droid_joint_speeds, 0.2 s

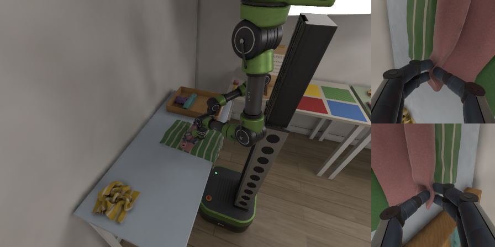R joints -37 -20 90 -4 -65 39, 364 -95 862, 72 -1 -69, 69 0 72, 1, tips 0 -13 145, 12 7 148, -12 5 148. L joints -35 -19 89 -4 -66 37, 375 92 862, 72 0 -70, -70 0 -72, 0, tips 0 8 143, 12 -8 145, -12 -10 146. Torso joints 844. Base. Camera 74 888 1760, 27 -70 -66, -93 -36 0

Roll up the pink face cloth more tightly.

[-0.50, -0.13, -0.21, -0.80, 0.72, 0.95, 1.00, 0.000, 0.000, 0.000, 0.000, 0.000, 0.000, 0.000, 0.000, 0.000, -0.43, -0.14, -0.19, -0.73, 0.72, 0.86, 1.00, 0.000, 0.000, 0.000, 0.000, 0.000, 0.000, 0.000, 0.000, 0.000, 0.000, 0.000, 0.000, 0.00]
